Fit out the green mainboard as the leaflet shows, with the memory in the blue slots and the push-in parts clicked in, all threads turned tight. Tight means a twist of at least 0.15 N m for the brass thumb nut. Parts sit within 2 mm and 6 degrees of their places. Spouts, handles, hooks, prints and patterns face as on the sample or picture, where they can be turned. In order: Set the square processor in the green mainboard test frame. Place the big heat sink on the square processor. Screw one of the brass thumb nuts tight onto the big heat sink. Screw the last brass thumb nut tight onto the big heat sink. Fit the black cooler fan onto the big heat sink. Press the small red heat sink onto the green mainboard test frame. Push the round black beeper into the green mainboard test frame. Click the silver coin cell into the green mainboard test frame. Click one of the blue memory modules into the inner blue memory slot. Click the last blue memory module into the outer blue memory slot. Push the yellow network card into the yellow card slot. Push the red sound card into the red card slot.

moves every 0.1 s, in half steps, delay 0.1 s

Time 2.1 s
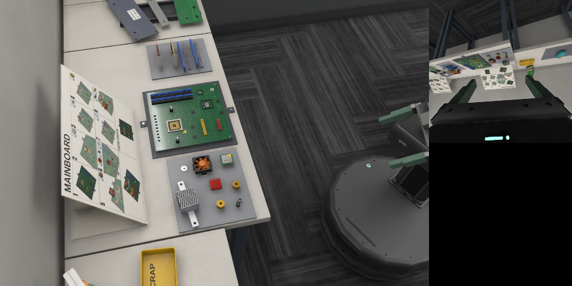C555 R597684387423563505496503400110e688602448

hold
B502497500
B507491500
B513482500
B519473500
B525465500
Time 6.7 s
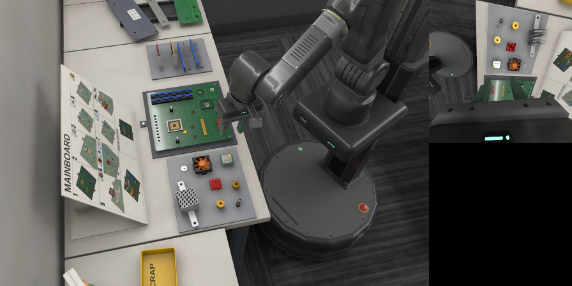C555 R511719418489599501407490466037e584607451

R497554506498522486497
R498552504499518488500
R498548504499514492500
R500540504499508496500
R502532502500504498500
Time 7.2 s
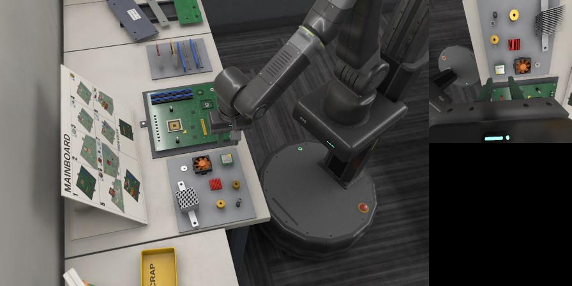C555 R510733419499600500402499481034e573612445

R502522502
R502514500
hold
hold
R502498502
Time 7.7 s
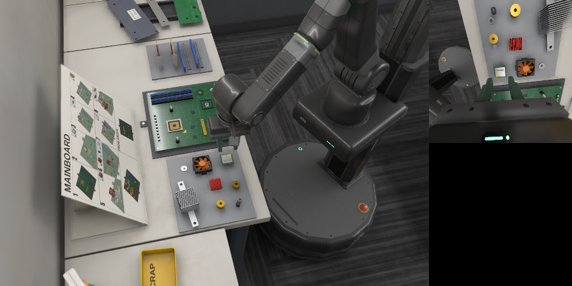C555 R510737419500600500402500482034e571613443

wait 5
R504498500
hold
R502498502
hold
hold
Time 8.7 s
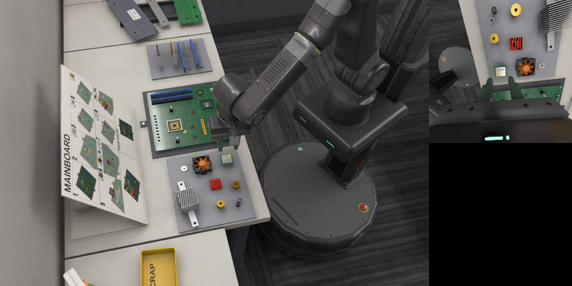C555 R510737419500600500402500482034e571613444

R502516500
R502538500
R500552500
R500556500498500500500
R502546500
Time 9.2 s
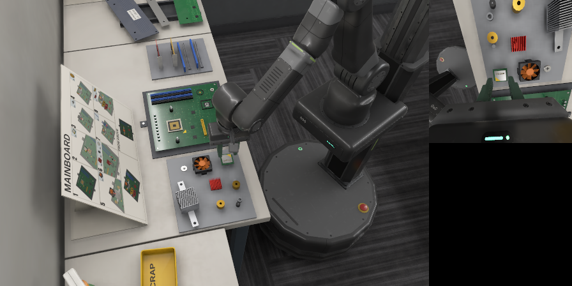C555 R510746419500600500402500482034e567615440

R502530500
R502514500
hold
R502500502500500500488
hold
hold
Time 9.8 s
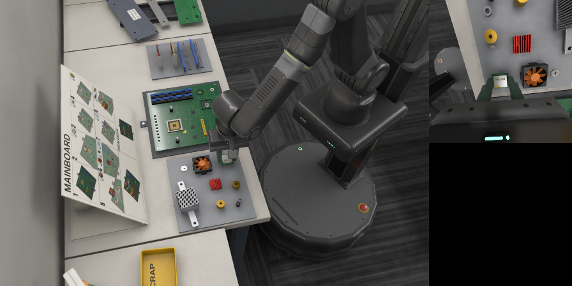C555 R510752419500600500402500482034e562619437

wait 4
R502500500500500500490
hold
hold
R498484504500504500500
R493468509500510500500
R482464516500520500500
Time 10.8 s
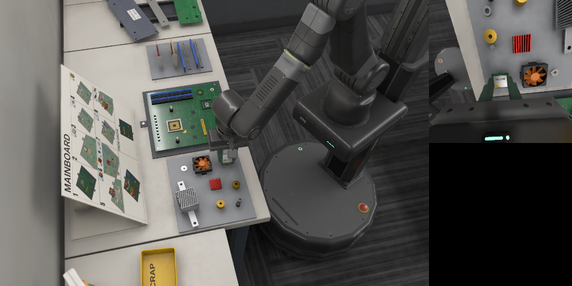C555 R510750419500600500401500483029e563618438

R473470523500530500500
R469480526500536500500
R469486526500536500500
R468490528500536500500
R466494528500536500500
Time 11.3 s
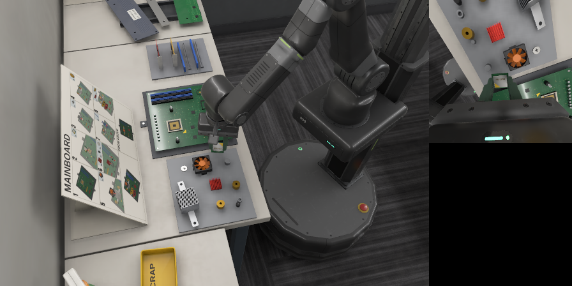C555 R502744425500600500401500511029e562617443

R468496528502536500500
R467496526502536500500
R469498526500536500500
R469498526500536500500
R469498526500536502500
